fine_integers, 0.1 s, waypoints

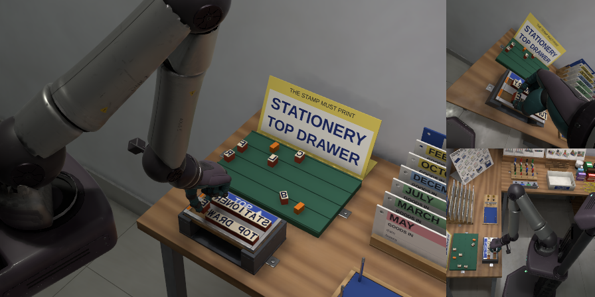R 383 -2 86, 0 -1 -100, 98 21 0, 8, tips 16 30 125, 17 61 126, 7 45 63, -10 43 56, -22 42 51. Base. Camera -167 -778 1087, 46 59 -67, 77 -63 -3
38253,-151,8552,19708,24453,-91,844,1568,2973,12452,1651,6101,12573,668,4533,6260,-1001,4304,5589,-2192,4175,5108,0,0,0

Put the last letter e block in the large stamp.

38333,-261,7341,19507,24625,-27,0,1807,4769,11935,1868,4370,11955,668,4534,6250,-1011,4329,5564,-2155,4180,5123,1,60,0
